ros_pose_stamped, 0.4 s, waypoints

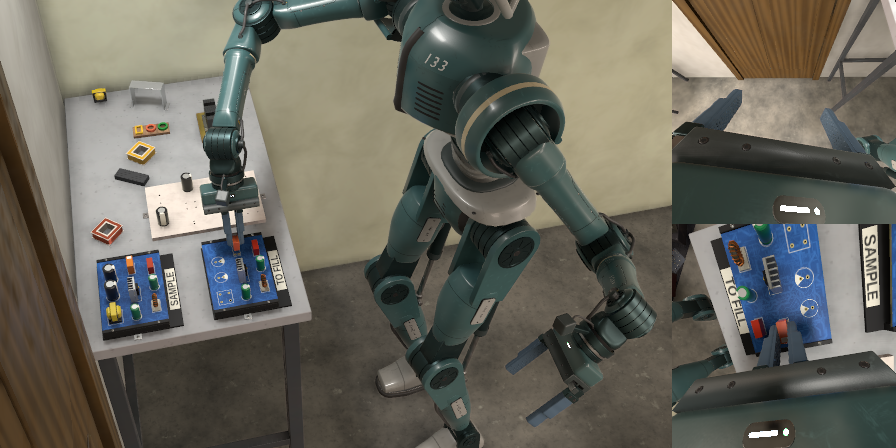R 483 -50 878, 5 33 -94, 99 -13 1, 11. L 174 559 1016, 75 -3 -66, -24 -94 -23, 110. Base. Camera 760 1230 2300, -25 -64 -73, -93 36 0
right_pose: {position: {x: 0.4834, y: -0.0498, z: 0.8778}, orientation: {x: -0.742, y: -0.650, z: -0.129, w: 0.107}}
right_gripper: {position: 0.0112}
left_pose: {position: {x: 0.1737, y: 0.5586, z: 1.0164}, orientation: {x: -0.897, y: 0.159, z: -0.409, w: 0.058}}
left_gripper: {position: 0.1100}
base: {forward: 0.0000, left: 0.0000, turn_left: 0.000}

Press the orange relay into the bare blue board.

right_pose: {position: {x: 0.4839, y: -0.0506, z: 0.8679}, orientation: {x: -0.742, y: -0.649, z: -0.129, w: 0.107}}
right_gripper: {position: 0.0000}
base: {forward: -0.0002, left: -0.0002, turn_left: 0.000}
